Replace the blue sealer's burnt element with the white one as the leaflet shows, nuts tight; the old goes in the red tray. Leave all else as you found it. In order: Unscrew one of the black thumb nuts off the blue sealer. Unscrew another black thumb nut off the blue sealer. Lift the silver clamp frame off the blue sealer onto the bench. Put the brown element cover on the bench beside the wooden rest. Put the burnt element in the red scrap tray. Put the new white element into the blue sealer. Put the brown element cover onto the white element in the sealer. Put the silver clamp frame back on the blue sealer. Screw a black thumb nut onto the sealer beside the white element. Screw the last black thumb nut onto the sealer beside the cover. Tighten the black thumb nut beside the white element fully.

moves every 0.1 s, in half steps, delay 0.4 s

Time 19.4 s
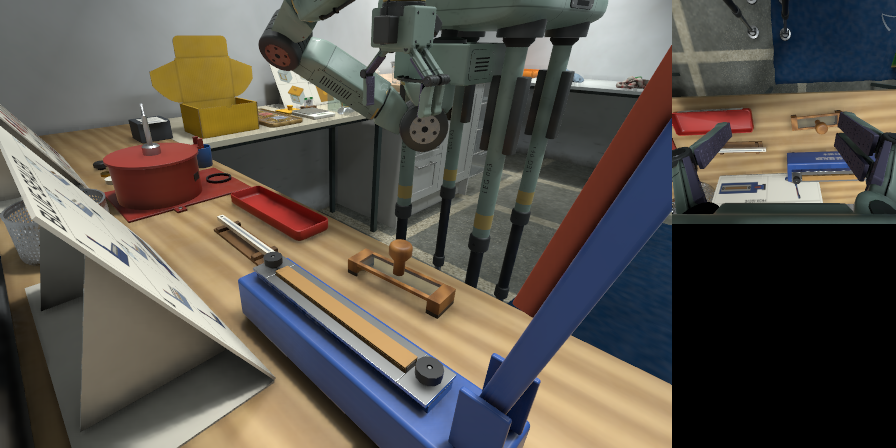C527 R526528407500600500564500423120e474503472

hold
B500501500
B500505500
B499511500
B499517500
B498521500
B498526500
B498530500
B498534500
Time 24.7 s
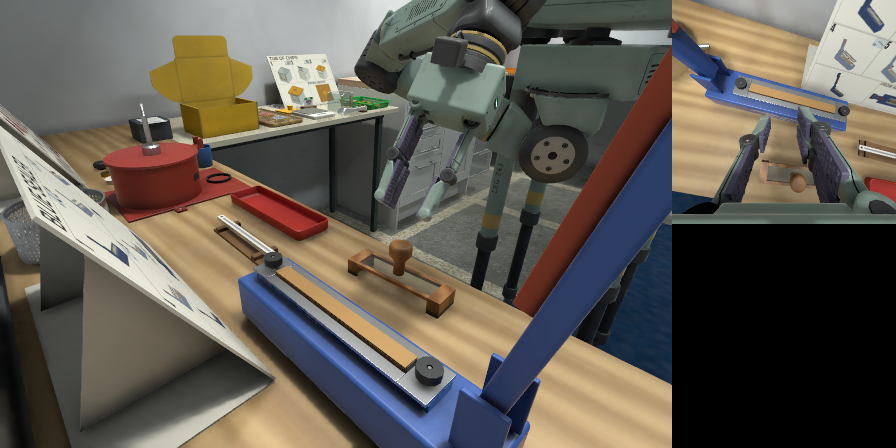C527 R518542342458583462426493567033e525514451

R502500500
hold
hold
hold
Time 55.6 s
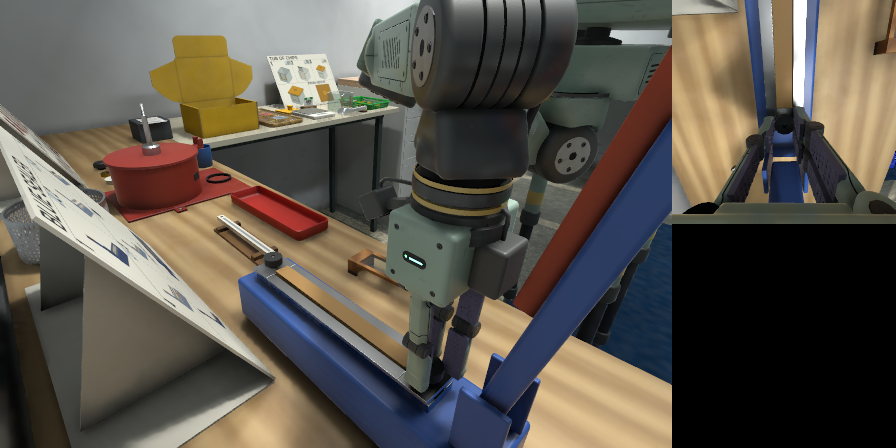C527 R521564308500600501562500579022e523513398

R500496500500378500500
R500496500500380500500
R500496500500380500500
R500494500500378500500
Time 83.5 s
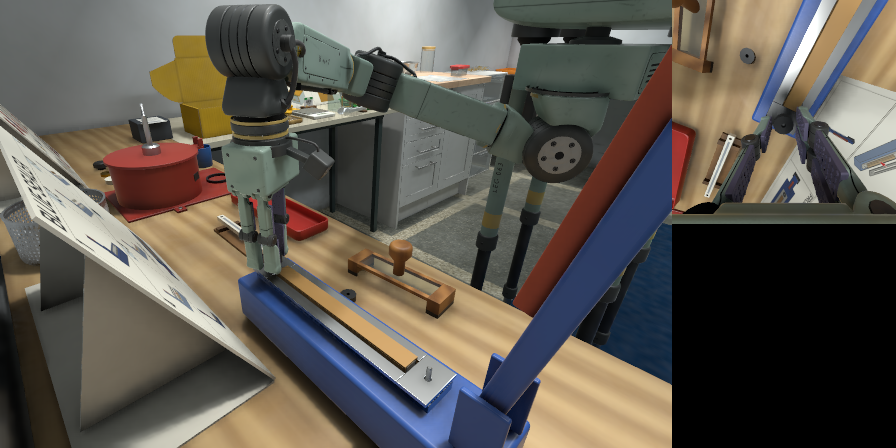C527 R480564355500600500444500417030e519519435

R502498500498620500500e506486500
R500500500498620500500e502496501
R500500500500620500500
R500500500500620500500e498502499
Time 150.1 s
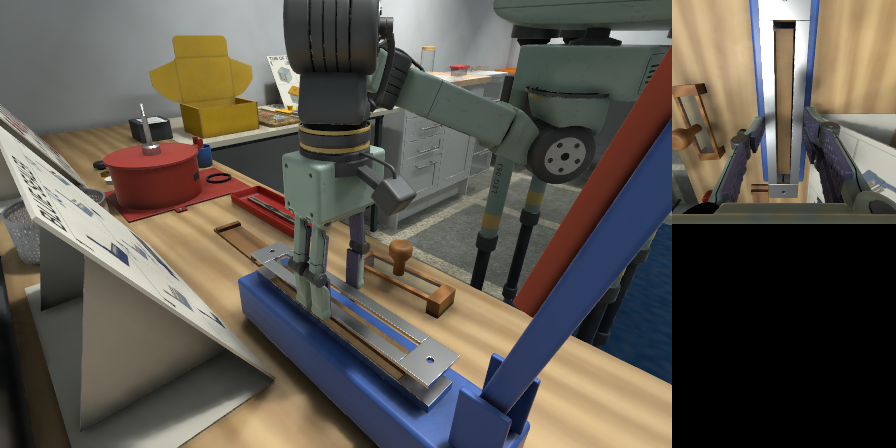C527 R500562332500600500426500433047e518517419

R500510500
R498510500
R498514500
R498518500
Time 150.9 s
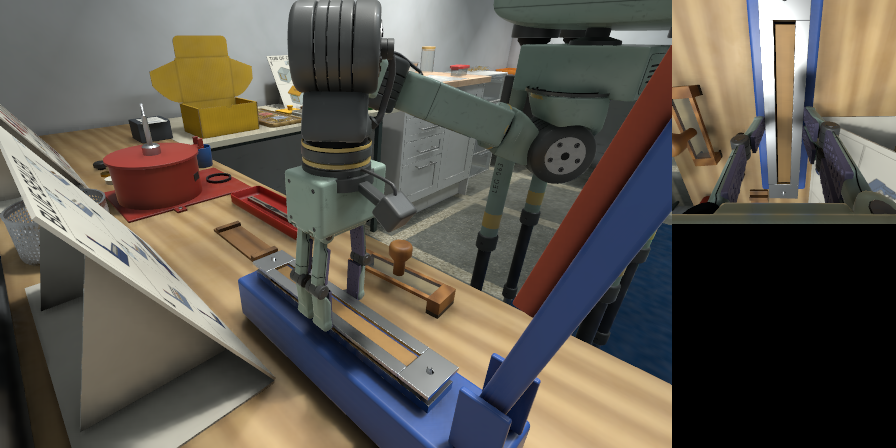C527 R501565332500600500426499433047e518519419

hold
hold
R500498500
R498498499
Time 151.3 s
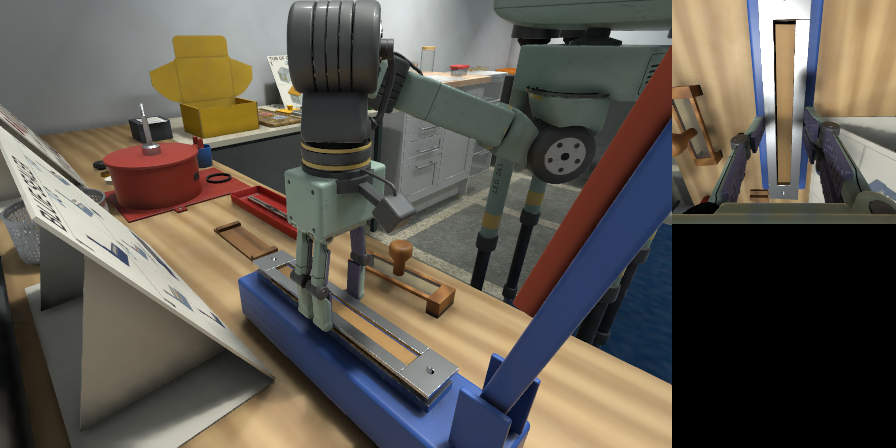C527 R501565331500600500426500433047e518518419

hold
hold
R500500500
R500504500
R500506500
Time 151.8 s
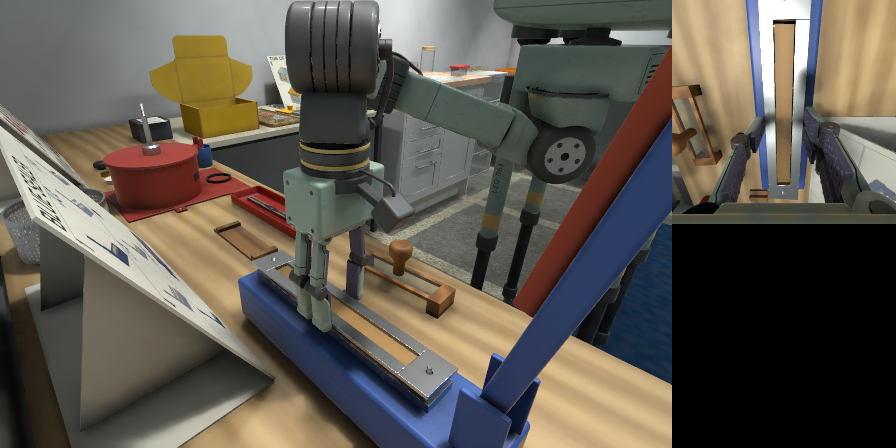C527 R500565331500600500426500433047e518518419

R500506500
R500506500
R500506500
R500504500
hold
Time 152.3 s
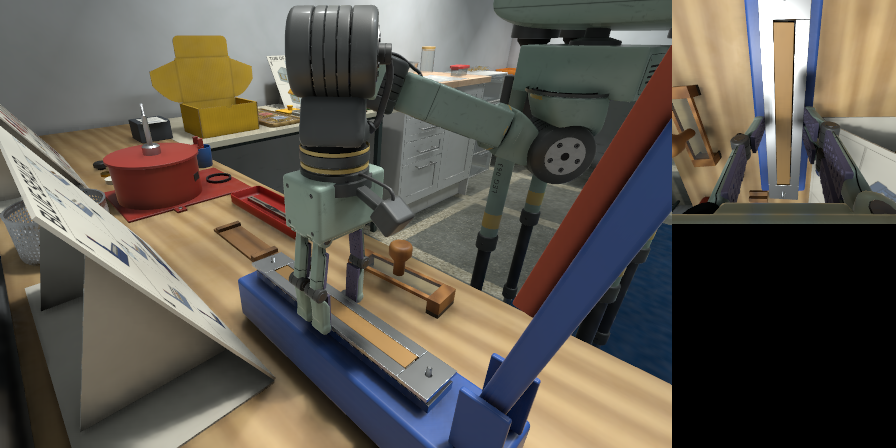C527 R500566331500600500426500433047e518518419

hold
hold
R500500500
R500502500500500500512
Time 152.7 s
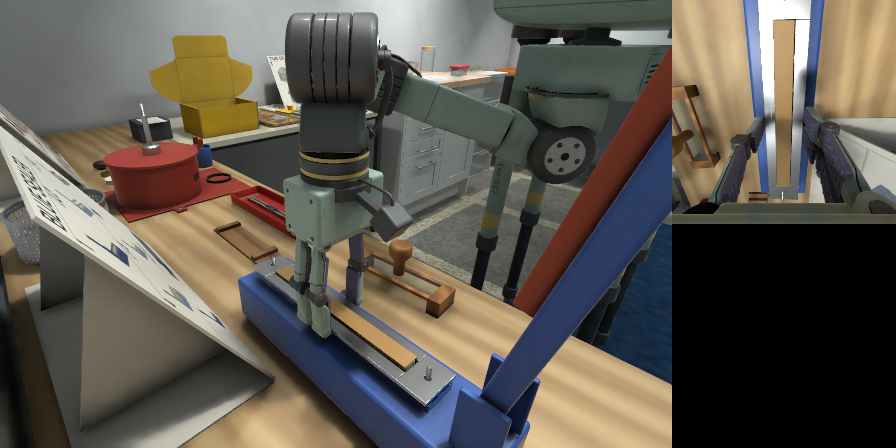C527 R500567331500600500426500433047e518519419

hold
hold
hold
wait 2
R500484500500500500477
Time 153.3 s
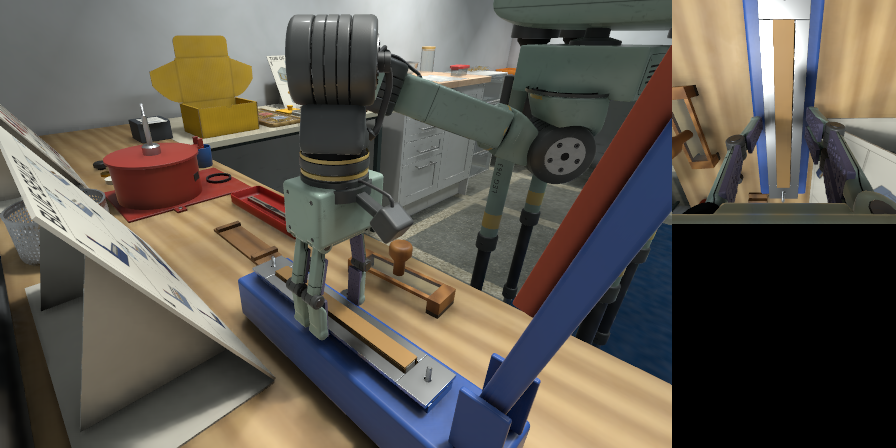C527 R500567331500600500426500433060e518519419

R500466506500498500500
R495454528500490500500
R487456555500482500500
R481466587500472500500
R478478607500464500500
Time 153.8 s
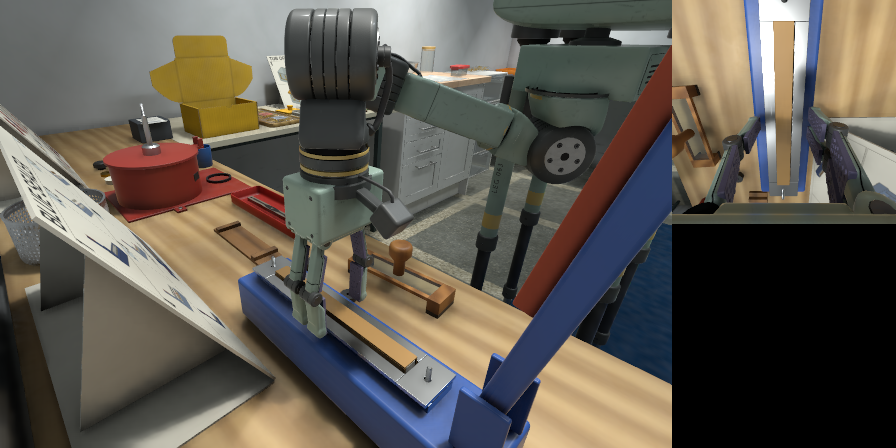C527 R500564332500600500426500433056e518517419

R476488616502458500500
R476498616501456498500
R476514618501454498500
R476530609502454500500e523522591
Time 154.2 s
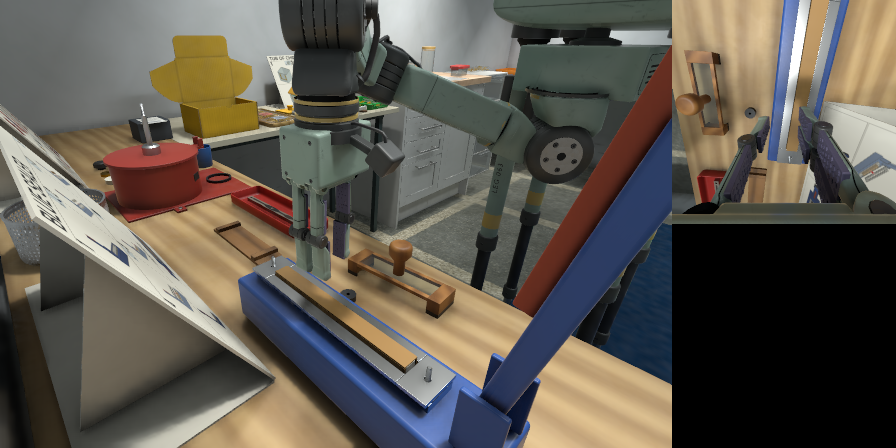C527 R497556349499600499441499420036e520516434

R480556592502456500500e527516582
R485574572502462500500e521530565
R491582546502470500500e510544545
R494576526500478500500
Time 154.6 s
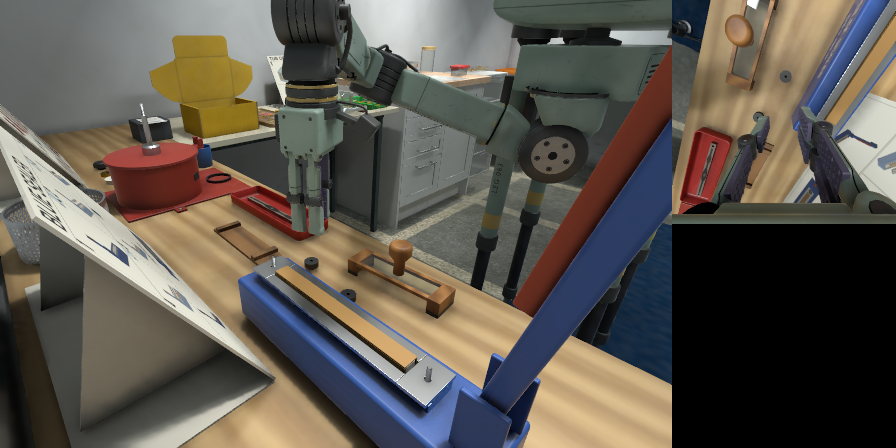C527 R492559373500600500470500404036e524521455

R498556509500486500500
R499538504
R500518500500498500500
hold
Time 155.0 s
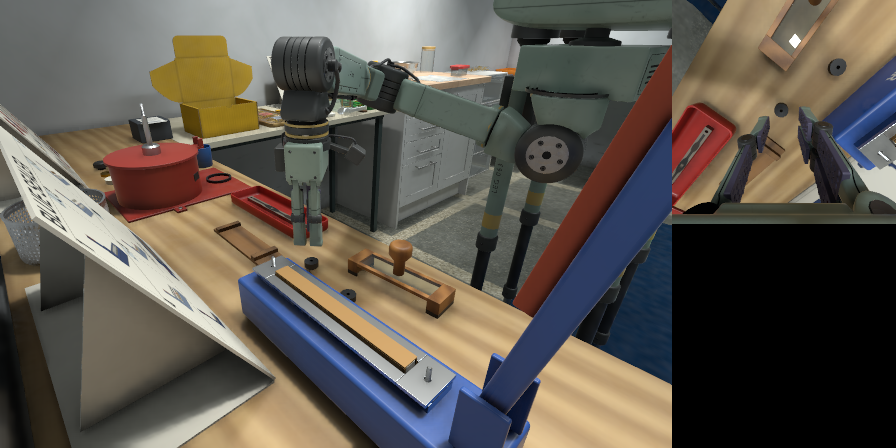C527 R490575384500600500494500400036e527529465

R500500500
hold
hold
R502512500
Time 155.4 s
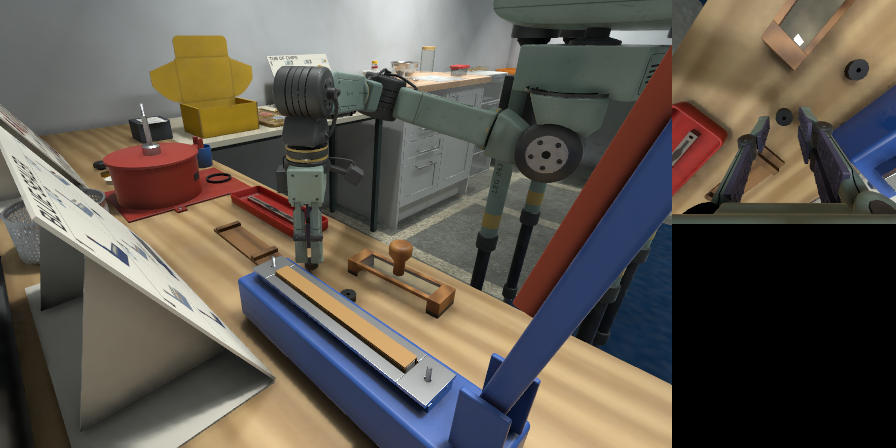C527 R490580384500600500497500400036e526531466

R502522500
R500526500
R500524498
hold
R500506500
hold
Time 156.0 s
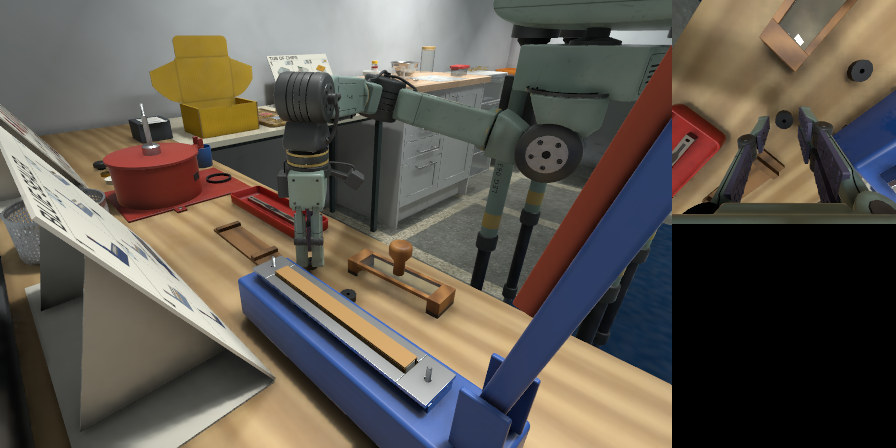C527 R490583384500600500496500400036e526533467

R500500500500498500482
hold
R500498500500500500500
hold
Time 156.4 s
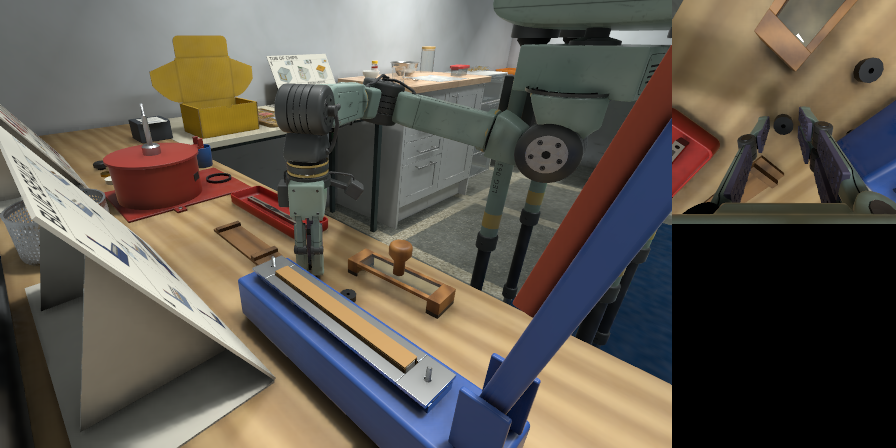C527 R490586384500600500496500400036e526534467

hold
hold
hold
hold
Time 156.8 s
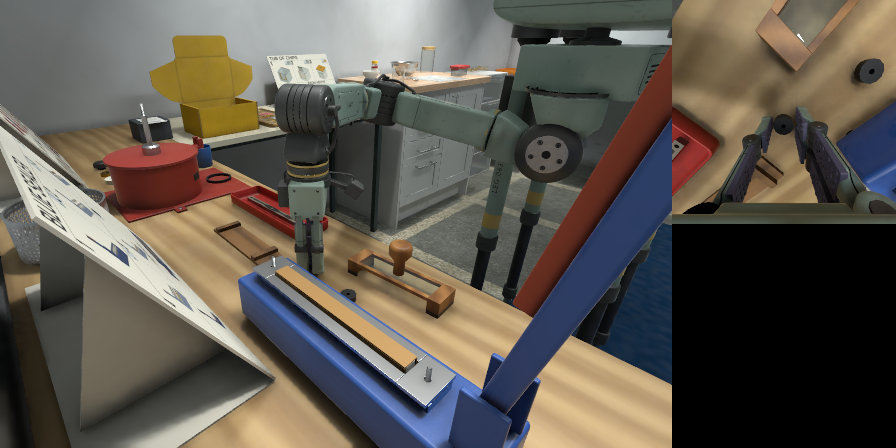C527 R490585384500600500497500400022e526534467

R500482500500498500500
R500458498500492500500
R497428488500476500500
R491408473500460500500
R483404451500448500500e489434441
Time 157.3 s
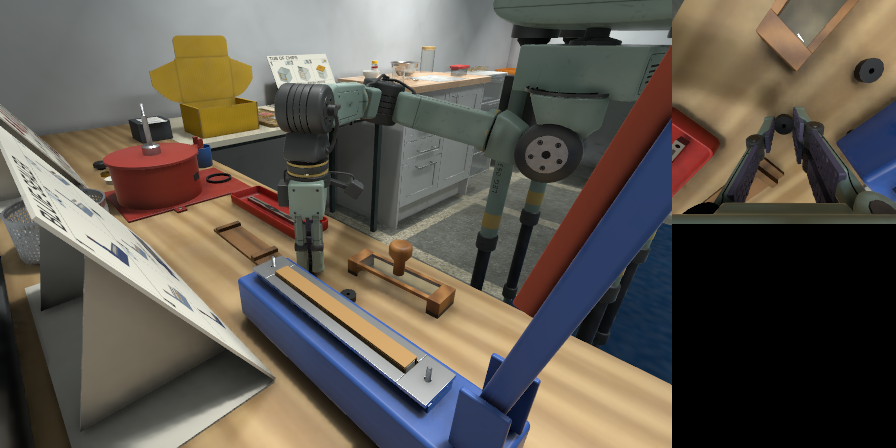C527 R490584384500600500497500400022e526533467

R476414430502440500500e483436418
R471432412500438500500e475460401
R469454405498442500500
R470480415500454502500
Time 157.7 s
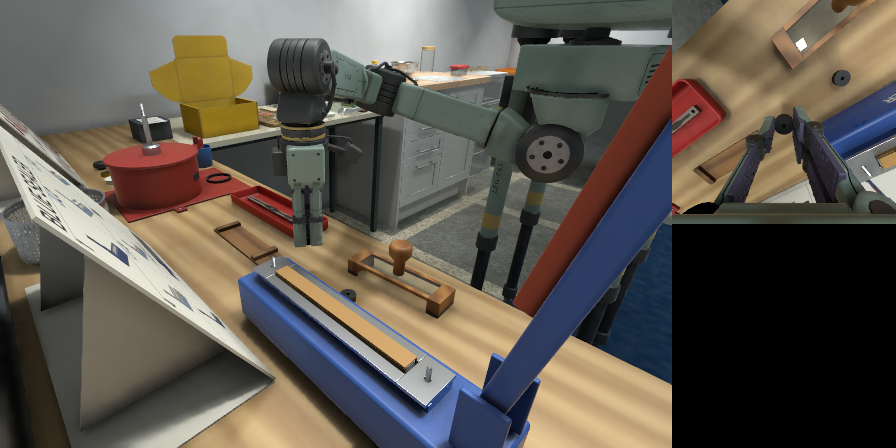C527 R488566379500600500524499403022e525524459

R476500432500468502500
R485520458499480502500
R492528484499490502500
R497520497
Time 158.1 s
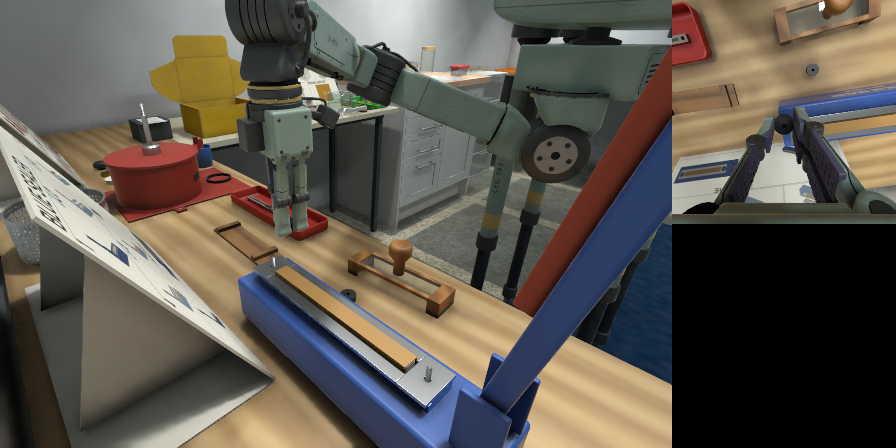C527 R482556360501600500561500421022e519519438

hold
hold
hold
R500502500
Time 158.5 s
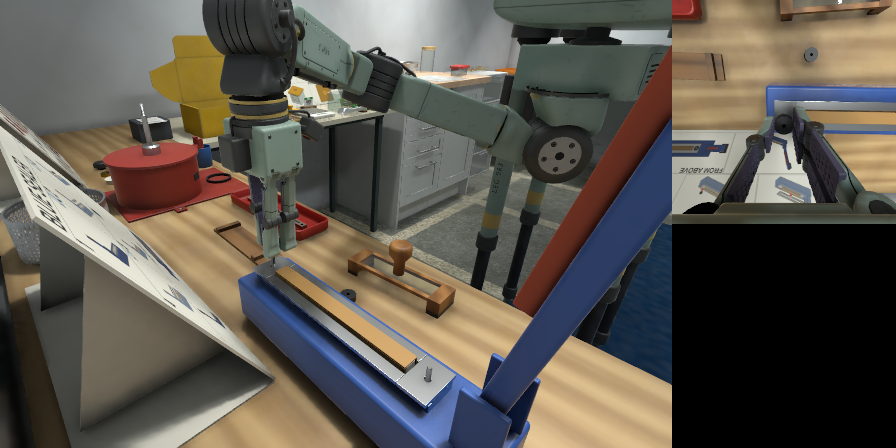C527 R480559355500600500568500427022e518521433

R500506500
R500510500
R500512500
R500512500
R500510500
R500510502
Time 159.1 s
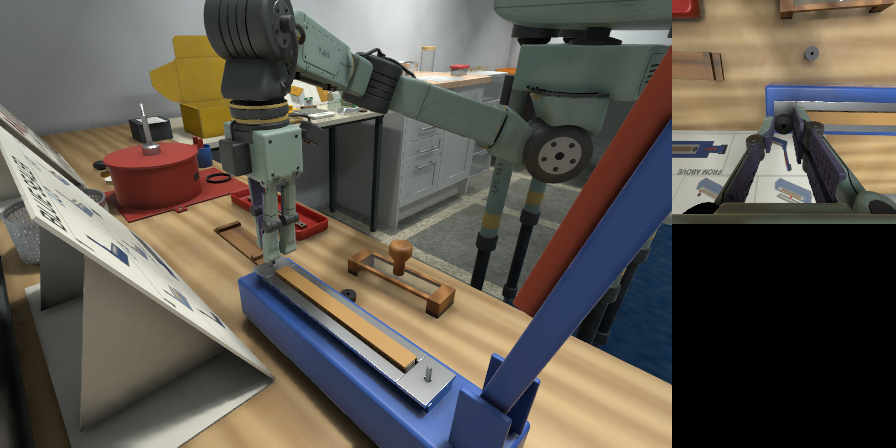C527 R480560355500600500568500427022e518521434

R500510502
R500506500
R500502500
hold
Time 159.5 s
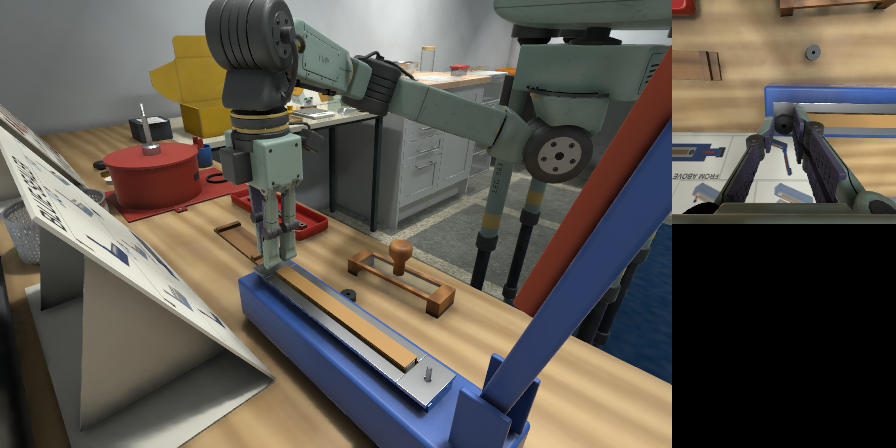C527 R480563355500600500568500427022e517523434

hold
R500502500500548500500
R500502500500598500500
R500502500500620500500
R500502500500620500500
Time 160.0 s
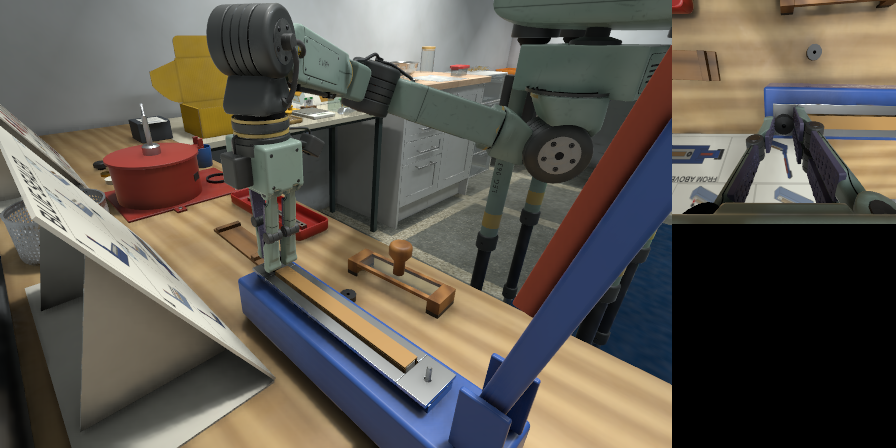C527 R480564355500600500568500427022e517523434

R500502500500622500500
R500502500500622500500
R500502500500620500500
R500502500500622500500e513470501
